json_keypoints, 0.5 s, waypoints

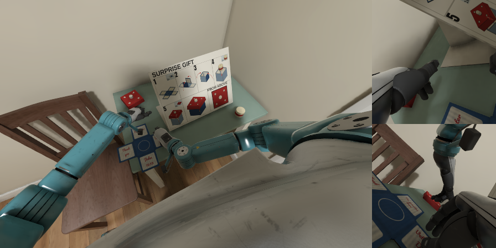R 446 -65 27, 49 9 -87, 85 16 50, 12, tips 15 34 124, 21 61 125, 4 61 125. L 562 -9 42, 10 0 -99, -82 57 -9, 0, tips 64 -96 80, 23 -80 105, 5 -84 111. Base. Camera 111 -33 626, 48 -26 -84, -48 -88 0
{"right": {"points": [386.7, -75.9, 131.4, 431.8, -68.0, 19.4, 459.3, -62.9, 35.4], "thumb": [14.7, 33.6, 124.0], "index": [20.8, 60.7, 125.1], "middle": [4.1, 60.9, 125.3]}, "left": {"points": [549.5, -8.6, 161.3, 553.7, -3.3, 41.1, 570.1, -14.7, 42.9], "thumb": [64.3, -95.7, 79.9], "index": [22.8, -80.3, 105.0], "middle": [4.8, -83.9, 111.4]}, "base": [0.0, 0.0, 0.000]}

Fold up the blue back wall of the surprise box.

{"right": {"points": [383.0, -76.5, 115.6, 427.6, -68.7, 3.3, 456.0, -63.4, 19.9], "thumb": [15.0, 33.2, 124.1], "index": [20.8, 60.8, 125.2], "middle": [4.1, 61.1, 125.3]}, "left": {"points": [549.0, -8.8, 139.0, 553.3, -3.5, 18.8, 569.6, -14.8, 20.5], "thumb": [64.4, -95.4, 80.0], "index": [22.8, -80.8, 105.4], "middle": [4.8, -84.5, 111.6]}}
